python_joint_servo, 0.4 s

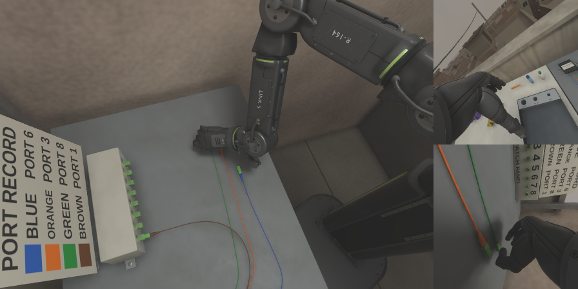R joints 11 89 -74 117 -6 -76 89, 265 -546 17, -21 -65 -73, 93 -36 5, 9, tips 14 24 91, 14 55 91, 5 36 62, -8 33 56, -18 33 50. L joints 148 29 -121 102 105 -67 64, 508 91 475, 0 0 -100, -100 0 0, 81, tips 13 10 103, 18 -89 104, 3 -90 105, -11 -90 102, -24 -88 86. Torso joints 762. Base. Camera 495 -247 744, -30 -32 -90, -79 62 4
right.servo_j([0.193, 1.554, -1.297, 2.047, -0.112, -1.327, 1.551])
right.gripper.move(0.009)
right.move_thumb(0.014, 0.024, 0.091)
right.move_index(0.014, 0.055, 0.091)
right.move_middle(0.005, 0.036, 0.062)
right.move_ring(-0.008, 0.033, 0.056)
right.move_little(-0.018, 0.033, 0.050)
left.servo_j([2.587, 0.506, -2.118, 1.776, 1.837, -1.168, 1.125])
left.gripper.move(0.081)
left.move_thumb(0.013, 0.010, 0.103)
left.move_index(0.018, -0.089, 0.104)
left.move_middle(0.003, -0.090, 0.105)
left.move_ring(-0.011, -0.090, 0.102)
left.move_little(-0.024, -0.088, 0.086)
torso.move(0.762)
base.move(0.000, 0.000, 0.000)

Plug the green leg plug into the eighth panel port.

right.servo_j([0.185, 1.508, -1.301, 1.997, -0.129, -1.319, 1.561])
right.move_ring(-0.009, 0.034, 0.055)
